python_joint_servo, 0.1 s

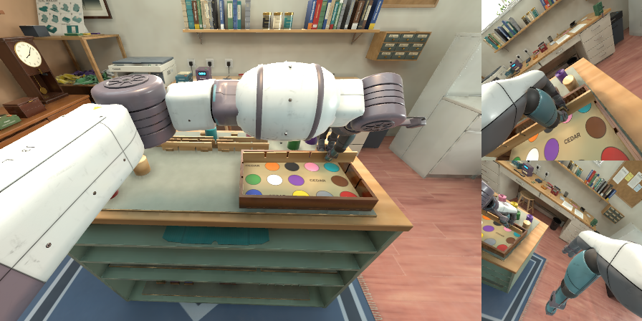R joints 36 81 49 116 89 -103 20, 511 -557 336, 0 0 -100, 100 0 0, 119, tips 21 -14 152, 30 130 154, 6 130 155. L joints 128 6 -88 97 50 -93 92, 742 -238 99, 10 -1 -100, -99 -4 -10, 0, tips 22 -47 153, 29 -67 154, 6 -68 154. Torso joints 286. Base. Head 4 38. Camera 263 6 428, 79 6 -61, 7 -100 0
right.servo_j([0.626, 1.421, 0.848, 2.018, 1.547, -1.798, 0.343])
right.gripper.move(0.119)
right.move_thumb(0.021, -0.014, 0.152)
right.move_index(0.030, 0.130, 0.154)
right.move_middle(0.006, 0.130, 0.155)
left.servo_j([2.240, 0.097, -1.541, 1.687, 0.873, -1.622, 1.598])
left.gripper.move(0.000)
left.move_thumb(0.022, -0.047, 0.153)
left.move_index(0.029, -0.067, 0.154)
left.move_middle(0.006, -0.068, 0.154)
torso.move(0.286)
base.move(0.000, 0.000, 0.000)
head.move(0.070, 0.657)

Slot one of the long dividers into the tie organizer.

left.servo_j([2.239, 0.099, -1.542, 1.688, 0.872, -1.621, 1.597])
left.move_thumb(0.024, -0.061, 0.148)
left.move_index(0.030, -0.059, 0.151)
left.move_middle(0.006, -0.065, 0.153)
head.move(0.067, 0.657)
